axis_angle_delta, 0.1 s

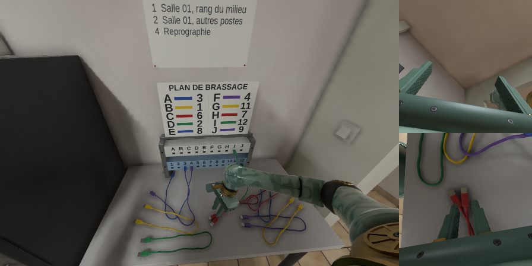R 379 -240 869, 0 33 -94, 100 -1 0, 22. L 219 349 1302, 0 -14 99, -90 -44 -6, 110. Base. Head -25 32. Camera 124 -38 1467, 77 -36 -53, -42 -91 0

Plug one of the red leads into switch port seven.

right position: -0.2 0.4 -0.2; rotation: 0.00 0.01 1.00 1.0; gripper: 0.0
left position: 0.0 0.0 0.0
base: 0.0 0.0 0.0
